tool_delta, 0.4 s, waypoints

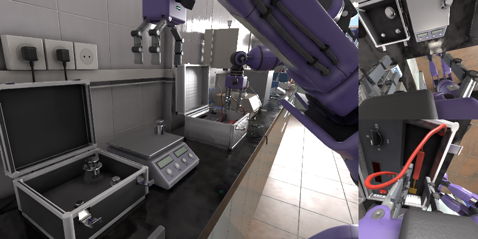R 289 217 1042, -1 100 0, 85 1 -53, 40. L -41 7 572, 0 100 0, 52 0 85, 128. Camera 390, 1 27 96, 100 -4 0

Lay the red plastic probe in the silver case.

R472536429499501499557 L500500500
